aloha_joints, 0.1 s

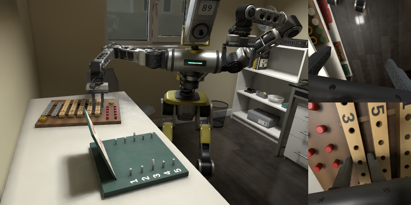R joints 85 125 -95 123 -93 81 -16, 178 -508 40, 0 0 -100, 23 -97 0, 31. L joints 149 42 -108 112 -42 97 -114, 306 153 321, 0 0 -100, 0 100 0, 110. Torso joints 289. Base. Camera 1288 -175 486, -94 -3 -35, -4 100 4
[2.596, 0.729, -1.883, 1.947, -0.739, 1.691, -1.993, 1.00, 1.492, 2.189, -1.658, 2.148, -1.617, 1.418, -0.275, 0.28, 0.289, 0.000, 0.000, 0.000]

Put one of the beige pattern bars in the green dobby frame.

[2.596, 0.729, -1.883, 1.947, -0.739, 1.691, -1.993, 1.00, 1.490, 2.184, -1.654, 2.144, -1.616, 1.424, -0.268, 0.04, 0.289, 0.000, 0.000, 0.000]
